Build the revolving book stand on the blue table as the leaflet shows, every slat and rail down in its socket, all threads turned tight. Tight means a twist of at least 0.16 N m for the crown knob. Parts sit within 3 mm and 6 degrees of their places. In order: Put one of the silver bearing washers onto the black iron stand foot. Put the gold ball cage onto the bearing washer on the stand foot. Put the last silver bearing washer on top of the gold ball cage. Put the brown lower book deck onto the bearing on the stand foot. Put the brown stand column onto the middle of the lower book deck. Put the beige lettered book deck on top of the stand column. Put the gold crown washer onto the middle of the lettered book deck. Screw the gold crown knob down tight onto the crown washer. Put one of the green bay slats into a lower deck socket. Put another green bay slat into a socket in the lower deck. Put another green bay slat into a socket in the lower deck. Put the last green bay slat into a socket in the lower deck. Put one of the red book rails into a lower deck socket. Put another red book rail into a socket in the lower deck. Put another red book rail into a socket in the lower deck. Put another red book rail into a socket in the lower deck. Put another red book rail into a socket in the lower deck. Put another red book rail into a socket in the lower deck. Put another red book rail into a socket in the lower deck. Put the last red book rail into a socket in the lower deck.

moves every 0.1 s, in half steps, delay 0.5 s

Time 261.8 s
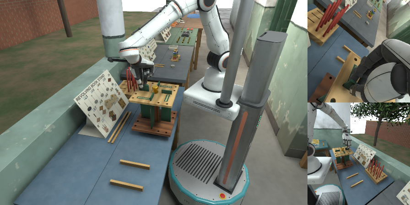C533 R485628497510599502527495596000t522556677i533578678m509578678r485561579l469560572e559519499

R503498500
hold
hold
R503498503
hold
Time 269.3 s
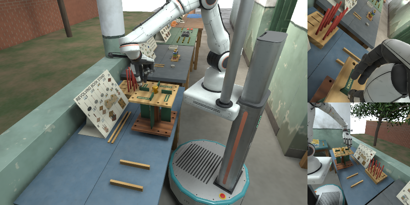C533 R484623500507600502526496596023t522544677i533588678m509588678r486557594l470555584e562518501

R451512628502498506500
R449512629
R449514629501500504500
R449516629501500507500
R453522624
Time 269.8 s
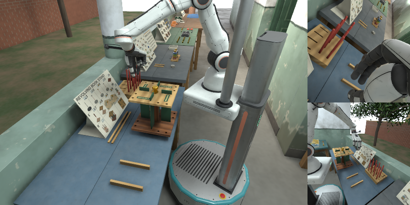C533 R470625533505600500526499597023t522544677i534588678m509588678r486557594l470555584e558519510

R458528614502498506500
R466540587
R480552554
R492550525
R501534507
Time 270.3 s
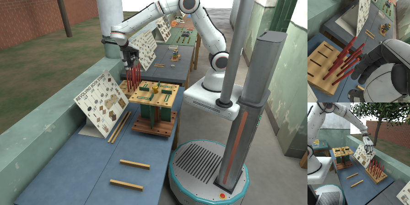C533 R456629568503600499525501597023t522544677i534588678m509588678r486557594l470555584e547525522

R503518500
hold
hold
hold
R502498499t499506500i500495500m500495500
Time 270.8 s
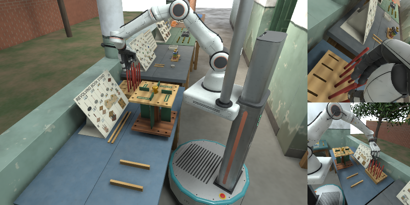C533 R449641584501600499524501597023t522544677i534588678m509588678r486557594l470555584e538534530

R499498498t499507500i500494500m500494500
Ri500494500m500494500
Rt500506500i500493500m500494500
Rt500506500i500494500m500494500
R503496500t500506499i500493499m500494499
Rt500502499i500496499m500497499
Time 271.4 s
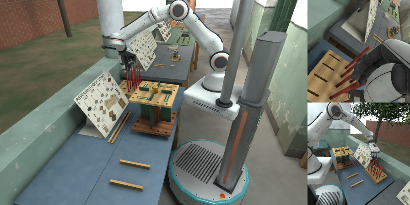C533 R449643584500600500525500597018t521547677i534586679m509586678r486557594l470555584e537534530

Rt501505498
Rt501509497i499496498m499497498r500501497l500501497
Rt501512497i498495498m499496498r500500496l501501496
Rt501511497r500500496
Rr500500496l501501496
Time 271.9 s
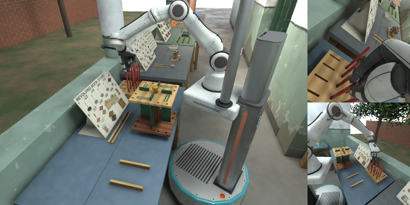C533 R449642584500600500525500597002t521554677i534577679m509578678r486557594l470555584e537535530

Rr500500496
Rr500501496l501501497
R503496500r500501496l500501497
R503480500
R503460500r500501496l500501497
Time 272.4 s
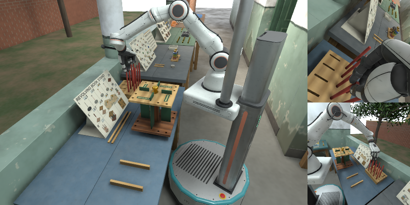C533 R448642584500600500525500597000t521556677i534577678m508577678r486557590l470556580e537535530

R503444500
R506436498r500501497l500501497
R509422482500500500500
R512408461r499502498l500501499
R519408429
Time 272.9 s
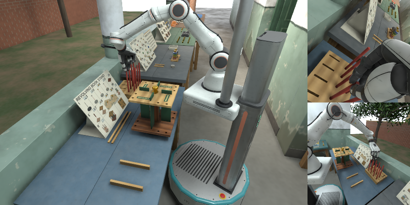C533 R448640584500600500525500597000t521556677i534577678m508577678r486558584l470558575e537534530

R526418404
R529430392
R531436388499498498500
R531440385500496497500
R532438384500494497500
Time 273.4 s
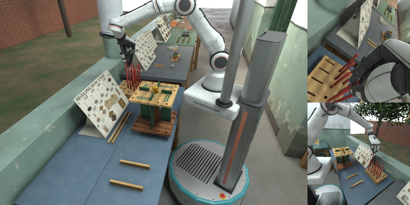C533 R450619578500600500525500597000t521556677i534577678m508577678r486560580l469559572e544528527

R534440382500494497500
R534442385500494497500
R534444382500492497500
R532442384500492497500
R533444381499492498500
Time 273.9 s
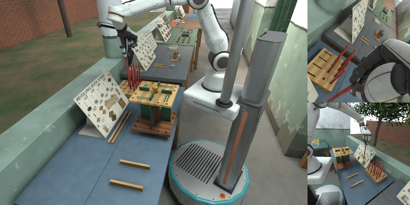C533 R457601548499600502522499597000t521556677i534577678m508577678r486560580l469560572e556519516

R531446382499492498500
R532450389500492497500
R528456397500494497500
R526472413499494498500
R522490429499492498500
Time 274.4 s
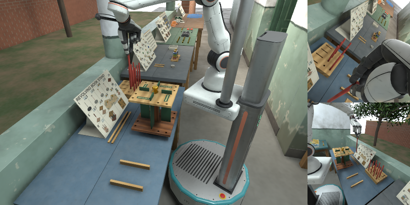C533 R466585517499600504516496599000t521556677i534577678m508577678r486560580l469560572e565515508

R513508460
R504516486
R502514499
hold
hold
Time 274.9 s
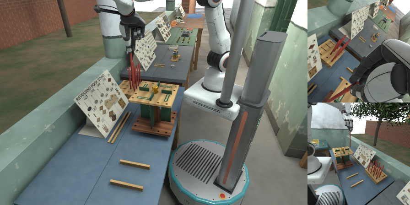C533 R473574489499600505509495599000t521556677i534577678m508577678r486560580l469560572e567516501

hold
R503502503
R505504503498500501500
R505506503497500503500
R504504502
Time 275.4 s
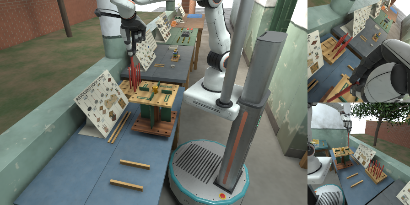C533 R474576485500600505508495600000t521556677i534577678m508577678r486560580l469560572e567516499

R504502502498500501500
hold
hold
R501498502
hold
R505500503
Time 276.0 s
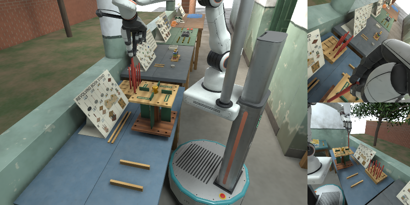C533 R474578486499600504508496600000t521556677i534577678m508577678r486560580l469560572e568516500

R507500505
R507502505
R504504505
R504504505
R503504503
R503506503
R503510503
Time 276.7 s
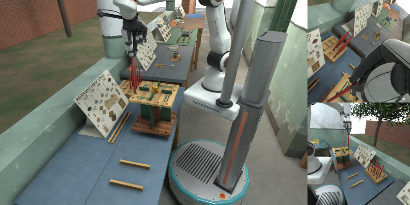C533 R475578486499600503508497600000t521556677i534577678m508577678r486560580l469560572e569515500

R503510500
R503510500
hold
hold
hold
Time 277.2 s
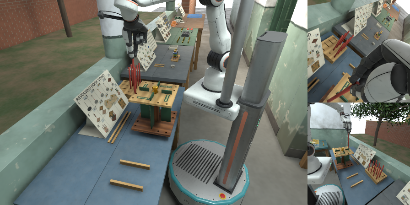C533 R475580486499600503508497600000t521556677i534577678m508577678r486560580l469560572e569515501

R501524502
R503552503
R503574503
R503586503
R503594503497498500500
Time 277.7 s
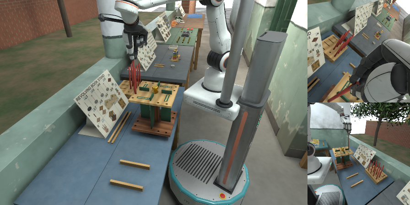C533 R475582486499600503508497600000t521556677i534577678m508577678r486560580l469560572e569515501

R501594504
R501592504
R503586503
R503566503
R503544503
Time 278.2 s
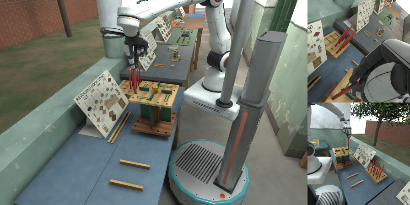C533 R475597487499600503508497600000t521556677i534577678m508577678r486560580l469560572e568516500

R501520502
hold
hold
R503504503
R503512503498500501500
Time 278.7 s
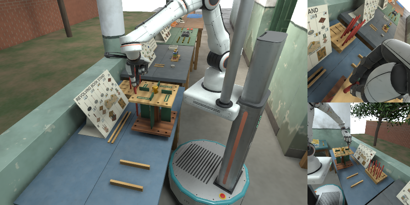C533 R475622487499600503507497600000t521556677i534577678m508577678r486560580l469560572e563518497

R503514503
R503510503497500500500
R501506502
hold
hold
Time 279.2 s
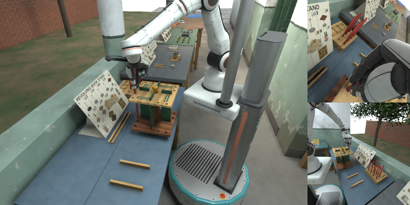C533 R475625487499600502507498600000t521556677i534577678m508577678r486560580l469560572e562519497

hold
R504498502
R504500502500500503500
R503502503
R503506503498500501500
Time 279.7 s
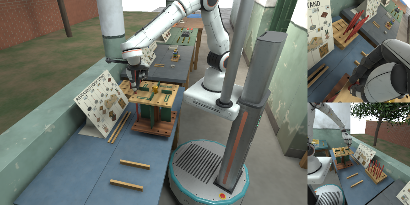C533 R475628487499600501507499600000t521556677i534577678m508577678r486560580l469560572e561519497

R503510503
R501510502
R503510500
R503510500
R501498502
